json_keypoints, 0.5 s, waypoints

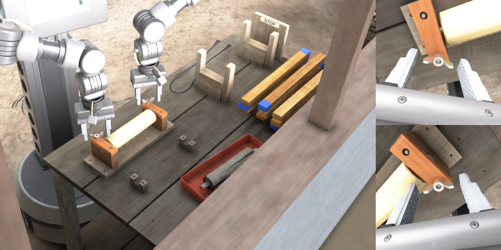R 500 -61 116, 0 0 -100, -25 -97 0, 60. L 432 166 116, 0 0 -100, -25 -97 0, 60. Base. Camera 1535 -482 1164, -59 44 -67, 56 83 6
{"right": {"points": [499.9, -61.0, 236.0, 509.8, -22.1, 116.1, 490.1, -99.5, 115.9]}, "left": {"points": [431.4, 166.1, 236.5, 421.8, 127.1, 116.6, 441.6, 204.5, 116.4]}, "base": [0.0, 0.0, 0.000]}

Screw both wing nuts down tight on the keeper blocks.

{"right": {"points": [512.3, -105.4, 236.0, 522.2, -66.5, 116.1, 502.5, -143.9, 115.9]}, "left": {"points": [419.3, 212.8, 238.5, 409.7, 173.7, 118.6, 429.4, 251.1, 118.4]}}
